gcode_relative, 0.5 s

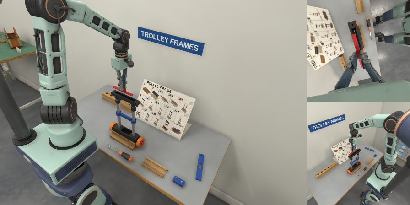R 414 20 407, 0 1 -100, -100 0 0, 13. Base. Camera -261 -598 974, 69 41 -60, 55 -83 6

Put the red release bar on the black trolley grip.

G91 G1 X-4.1 Y-17.2 Z-11.1 A0.0 B0.0 C0.0 S0.0
